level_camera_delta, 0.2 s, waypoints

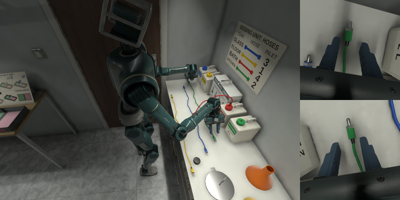R 369 822 519, 11 91 -41, -99 10 -5, 34. L 328 821 1111, 8 88 47, 99 -10 3, 34. Base. Camera 875, -5 69 72, 100 7 0

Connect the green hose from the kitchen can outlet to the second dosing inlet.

R500500500500500500500 L500499500500500500500 B500500500
